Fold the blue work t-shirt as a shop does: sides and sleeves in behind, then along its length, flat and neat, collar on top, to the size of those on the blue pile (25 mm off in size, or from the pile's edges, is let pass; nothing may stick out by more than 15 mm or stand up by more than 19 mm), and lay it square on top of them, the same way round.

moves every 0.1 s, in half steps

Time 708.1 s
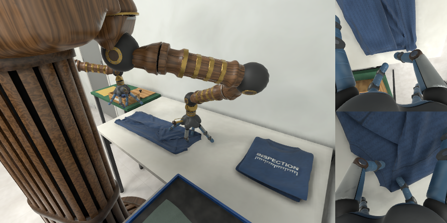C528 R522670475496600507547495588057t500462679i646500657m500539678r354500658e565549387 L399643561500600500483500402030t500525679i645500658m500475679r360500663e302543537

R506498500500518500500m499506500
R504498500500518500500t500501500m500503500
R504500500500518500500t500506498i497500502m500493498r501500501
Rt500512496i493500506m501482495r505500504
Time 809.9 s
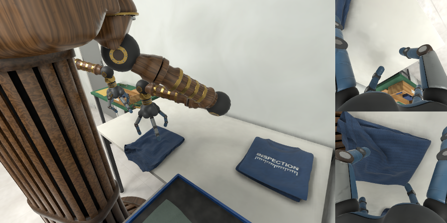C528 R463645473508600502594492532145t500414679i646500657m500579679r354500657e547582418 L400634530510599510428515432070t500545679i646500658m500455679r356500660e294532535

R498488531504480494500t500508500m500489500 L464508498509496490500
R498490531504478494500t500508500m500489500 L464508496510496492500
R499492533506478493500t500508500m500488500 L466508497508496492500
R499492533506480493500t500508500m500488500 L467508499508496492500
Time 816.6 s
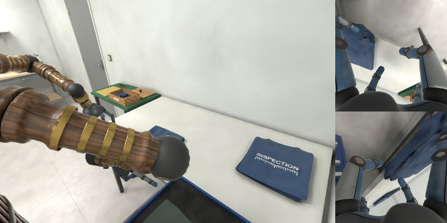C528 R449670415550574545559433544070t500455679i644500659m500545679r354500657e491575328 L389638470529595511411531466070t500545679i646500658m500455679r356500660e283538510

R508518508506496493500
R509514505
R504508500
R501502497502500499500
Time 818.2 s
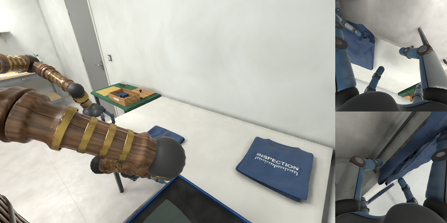C528 R455673421558562553548422539070t500455679i644500659m500545679r354500657e489578331 L389638470529595511411531466070t500545679i646500658m500455679r356500660e283538510

hold
hold
R500496496499498503500t500503500i502500498m500497500
R498494496497498503500t500505500m500495500
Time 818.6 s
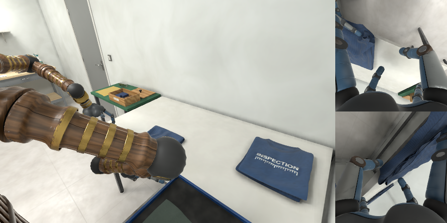C528 R455673420557562554548422540067t500457679i644500659m500544679r354500657e489578331 L389638470529595511411531466070t500545679i646500658m500455679r356500660e283538510

R499494498496498506500t500505500m500495500
R499494498494498507500t500505500m500495500
R501492497492498508500t500501500m500499500
R502492499491498510500t500506498i501500499m500490497r502500501
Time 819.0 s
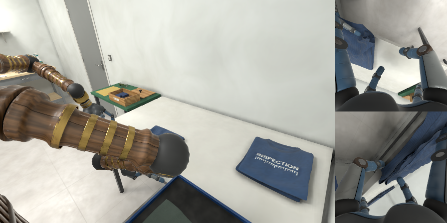C528 R455672420552568551552427544058t500461679i643500660m500539679r354500657e491574330 L389638470529595511411531466070t500545679i646500658m500455679r356500660e283538510

R504494500487498516500t500502500i503500497m500497500r501500500
R506494504482496520500t500505498i502500498m500492497r501500500e524452505
R509490505480496524500t500510496i499500501m500486494r506500505
R507490506478498524500t500500501i505500496m500502501r498500499
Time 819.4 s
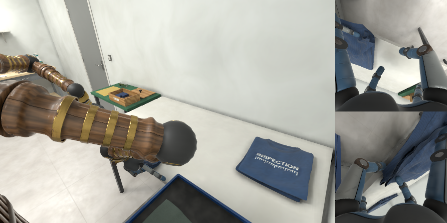C528 R456671421542579544560439553043t500467677i642500661m500530676r356500659e496565330 L389638470529595511411531466070t500545679i646500658m500455679r356500660e283538510

R507492506478498524500t500497502e522442517
R507494506478496524500i504500496e521438524
R509494505478496524500
R507494506480498524500i502500498
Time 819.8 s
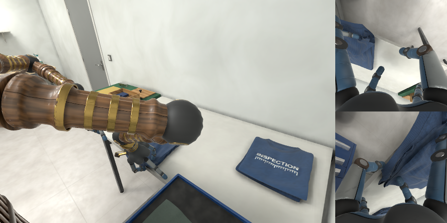C528 R457670422526592531567460562051t500464679i643500660m500535679r354500657e500554334 L389638470529595511411531466070t500545679i646500658m500455679r356500660e283538510

R503494503486498514500i504500496
Ri503500497
R499498498499500503500i504500496
hold
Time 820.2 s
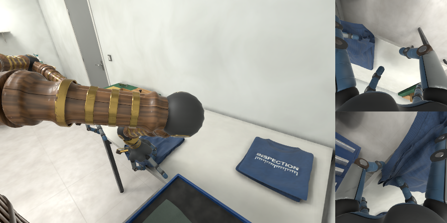C528 R457670422519595525570469565052t500464679i643500661m500536679r354500657e501549336 L389638470529595511411531466070t500545679i646500658m500455679r356500660e283538510

Ri503500497
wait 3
Ri503500497
R502498499495500504500t500505500i505500496m500495500
R507494501485500515500
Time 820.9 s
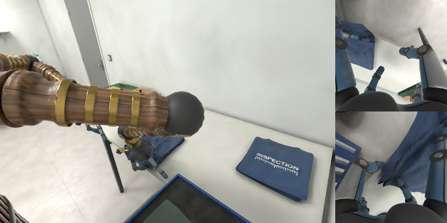C528 R457670422518596524570471565051t500465679i641500662m500535679r354500657e501549336 L389638470529595511411531466070t500545679i646500658m500455679r356500660e283538510

R509492505479498522500t500505500m500495500e505452537
R507494506482498518500t500505500m500495500e502460536
R507496506488500514500t500505500m500495500e499478524
R504496505t500505500m500495500
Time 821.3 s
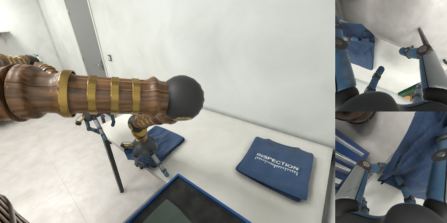C528 R458669423505599512572489568038t500472679i644500659m500529679r354500657e502541342 L389638470529595511411531466070t500545679i646500658m500455679r356500660e283538510

R505496502497500503500t500505500m500494500
R504498500t500505500m500495500
R504500500500500500500t500505500m500494500
R503500503t500505500m500494500
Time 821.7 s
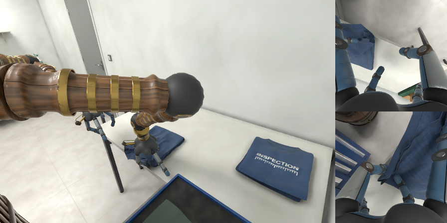C528 R459669424503599510572491568026t500478679i644500659m500524679r354500657e502540343 L389638470529595511411531466070t500545679i646500658m500455679r356500660e282538510

R503498503t500505500m500494500
R503498503501500497500t500506500m500494500
R503500503t500506499m500493499
R503500501502500499500t500506499m500493499
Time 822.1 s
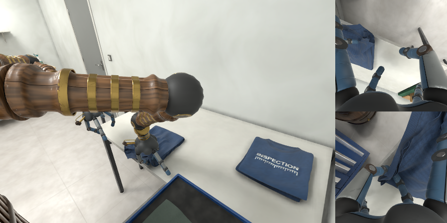C528 R460669425504599511572489568014t500484679i644500659m500518680r354500657e502540343 L389638470529595511411531466070t500545679i646500658m500455679r356500660e282538510

R504498500502500499500t500506499m500493499
R505500502t500505500m500493499
R503500503501500497500t500505500m500493499
Rt500501499m500492498
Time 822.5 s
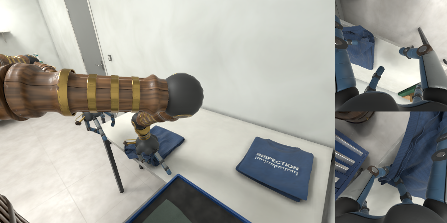C528 R461668426505599512572488568007t500487680i644500659m500514681r354500657e502540343 L389638470529595511411531466070t500545679i646500658m500455679r356500660e282538510

R502500499502500499500t500510495i500500499m500485492r502500501
Rt500519489i497500502m500473483r505500504
Rt500527483i493500505m499464473r508500507
Ri493500505m499464473r508500506
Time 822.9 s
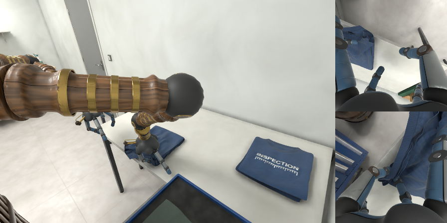C528 R462668426506599513572487568002t500489679i637500665m501511680r358500661e502540343 L389638470529595511411531466070t500545679i646500658m500455679r356500660e282538510

Ri495500504r508500506
Ri498500502r508500506
Rr508500505
Ri499500500r508500505
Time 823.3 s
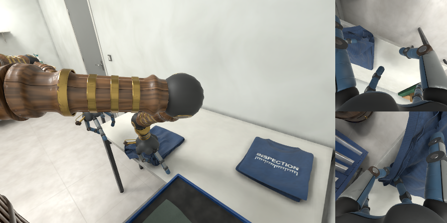C528 R462668426506599513572487568002t500489679i630500670m501511680r367500668e502540343 L389638470529595511411531466070t500545679i646500658m500455679r356500660e282538510

Ri499500501r508500505
Ri497500502r508500505
R498498496499502503500i495500503r509500505 L501504491501498497500
R499496498500504504500i497500501r506500503 L505508485
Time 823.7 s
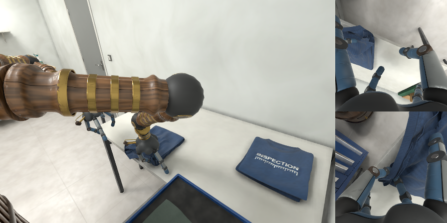C528 R462668426505599512573488567002t500490679i628500672m501511680r378500674e502540342 L389638470530595512412532466070t500545679i646500658m500455679r356500660e282539510

R499492498499506507500i499500501 L507512480502498495500
R499490498498508510500i498500501r503500501 L510516476504496494500
R502488499496510512500i496500502r503500501 L510520472503496492500
R502486499495512513500i501500499r503500501 L512520471503496492500
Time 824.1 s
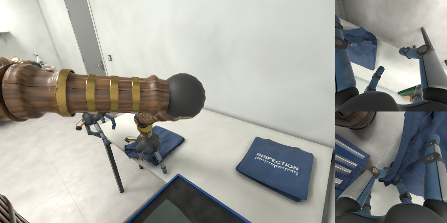C528 R462666426499599511577494563002t500490679i622500675m501511680r383500676e502540340 L392642465534593514414536464070t500545679i646500658m500455679r356500660e283547508

R501484497494514516500e502494495 L512522471505494491500
R501484497494516518500e502496490 L516526472504494490500
R504484498495516519500 L518528471504494490500
R502482499496518521500 L521528472506494489500
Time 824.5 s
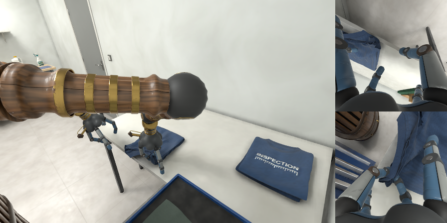C528 R462663426489599508583505555002t500489679i623500675m501511680r384500677e503539337 L395647460539591517418542462070t500545679i646500658m500455679r356500660e285560504

R502482499494520522500 L524530470508494488500e519560479
R503484497494520522500 L525532472508494488500
R504486498497520523500 L526534474508494488500
R504486498497522523500 L527534476508494488500
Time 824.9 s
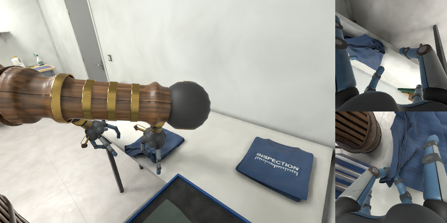C528 R462659426472596507589523539002t500489679i624500674m502511680r384500677e503543331 L401655454546585525424552461070t500545679i646500658m500455679r356500660e288573499

R504488498497520523500 L527530476508494488500
R501488497497518523500 L526530478508494488500
R501490497499516518500e497522482 L525530481508494488500
R502492499499514513500e496516486 L522528484508496488500
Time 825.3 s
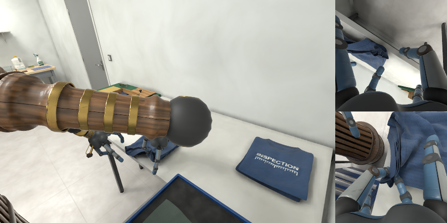C528 R462657426459591510589537527001t500489679i624500674m503510679r384500677e503548325 L407661450551580531430560460070t500545679i646500658m500455679r356500660e292586492

R499494498499508509500e497514493 L522524491507496491500
R497498499 L524522494505496491500
R497500499501500502500 L525522498505498491500
L522518502505498491500
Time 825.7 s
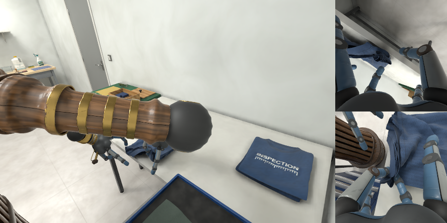C528 R462656426455589512588542523001t500489679i624500674m503510679r384500677e502549324 L413666449555575536436566461070t500545679i646500658m500455679r356500660e295592487

R499498498 L519514503505498491500
L515510500504498494500
L509506501
hold
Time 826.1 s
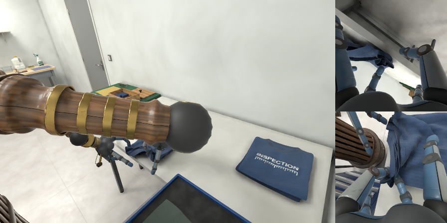C528 R462656426455588512588542523001t500489679i624500674m503510679r384500677e502550324 L417669449558571539440570462070t500545679i646500658m500455679r356500660e296596484

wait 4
R497498499
hold
hold
L506500498501500497500e511500500
L513502499503500497500
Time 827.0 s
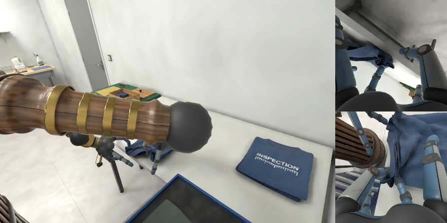C528 R462656426455588512588542523001t500489679i624500674m503510679r384500677e502549324 L418669449559570540440571463070t500545679i646500658m500455679r356500660e297596484

L520504502
L528506504
L528504504499500503500
L526504506497500508500
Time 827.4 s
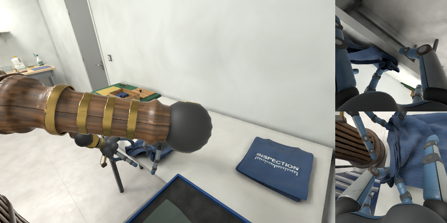C528 R462656426455588512588542523001t500489679i624500674m503510679r384500677e502549324 L424671450559570540440571463070t500545679i646500658m500455679r356500660e301597483

L523502508492500512500
L518502508490500513500
L509500505
L502498499499500503500
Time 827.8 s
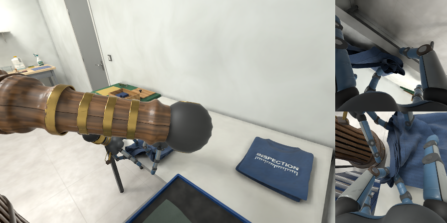C528 R462656426455588512588542523001t500489679i624500674m503510679r384500677e502549324 L428672452553577537435564460070t500545679i646500658m500455679r356500660e306597483

L497498499
hold
hold
R498498501
L500502500495500504500t500494500m500506500r498500498
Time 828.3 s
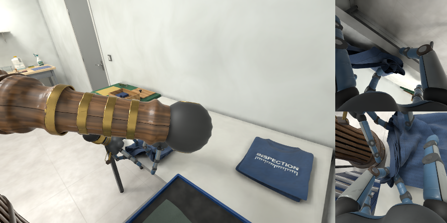C528 R462656426455588512588542523001t500489679i624500674m503510679r384500677e502549324 L428672452552577537435564460070t500545679i646500658m500455679r356500660e306597483

L501506502489500515500m500510500
L501506502487500521500m500505500
L501504502490500517500t500499500m500506500
L497504499493500509500t500496499m500505498
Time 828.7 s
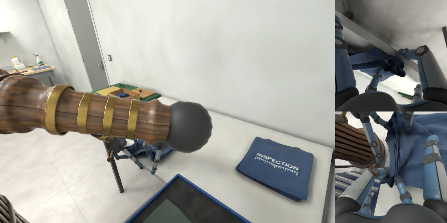C528 R462656427455588512588542523001t500489679i624500674m503510679r384500677e502549324 L428673452543585530428552455058t500539679i646500658m501461679r357500661e311595485

L494502496498500501500t500493498i497500503m499509497r499500499e505496502
L491504495504500494500i495500504m499509496r501500500
L491504495506500493500t500494498i495500504m499510496r501500501
L491502495504500494500t500497499m499507498
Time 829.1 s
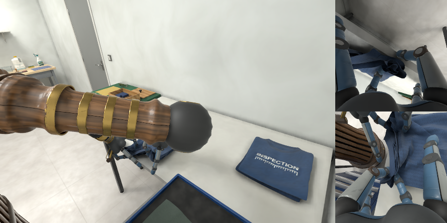C528 R462656426455588512588542523001t500489679i624500674m503510679r384500677e502549324 L427673451545584532429555456049t500534678i641500662m500465677r361500664e310595485

Li496500503r498500498
Li496500503m500505499r499500499
Lt500498499i495500504m500507498r501500500
Lt500502502i508500494m500497501r494500495
